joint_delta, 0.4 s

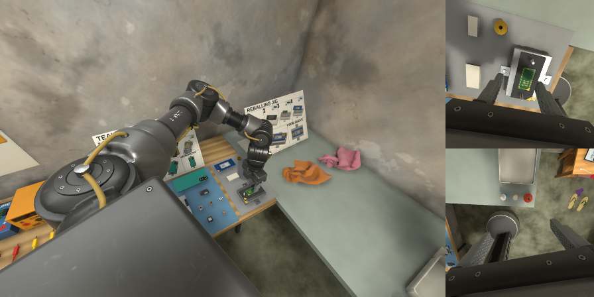R joints -23 145 26 110 -60 42 146, 460 -387 447, 0 0 -100, 0 -100 0, 110. L joints 83 36 -113 94 -64 -7 131, 510 287 59, 0 0 -100, -28 -96 0, 61. Torso joints 815. Base. Head 46 44. Camera 108 58 712, 50 52 -70, 72 -70 0

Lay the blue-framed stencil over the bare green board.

R498497499502501496500500 L515597479434522549346505 T502 B500500500
